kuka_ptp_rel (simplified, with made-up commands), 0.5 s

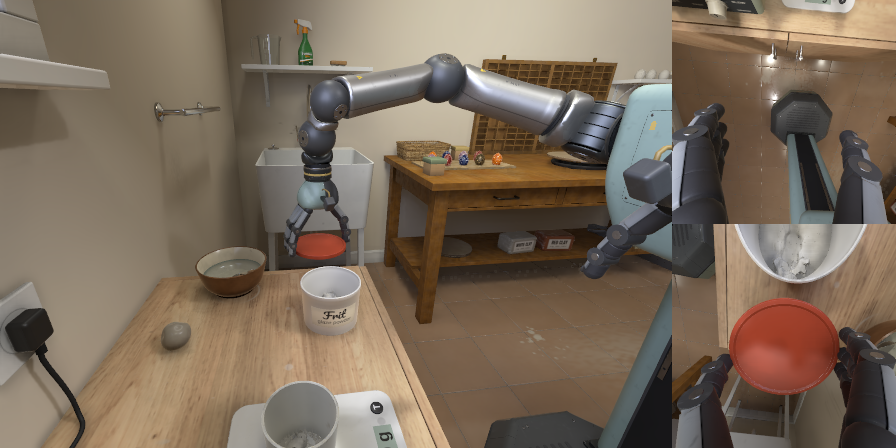R joints 113 26 -128 63 -75 30 109, 661 -298 112, 0 -1 -100, 97 26 0, 119, tips 0 -69 145, 23 70 148, 0 68 145, -23 69 148. L joints 149 39 -119 129 -71 40 -95, 393 181 249, 0 0 -100, 0 -100 0, 126, tips 0 76 145, 23 -74 147, 0 -74 147, -23 -74 147. Torso joints 560. Camera 717 367 413, -13 -92 -36, -99 14 1

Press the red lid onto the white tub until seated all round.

R: PTP_REL {A1 1.24, A2 -0.28, A3 0.10, A4 -0.51, A5 -1.52, A6 0.85, A7 -0.93}
R: GRIP(104.2)
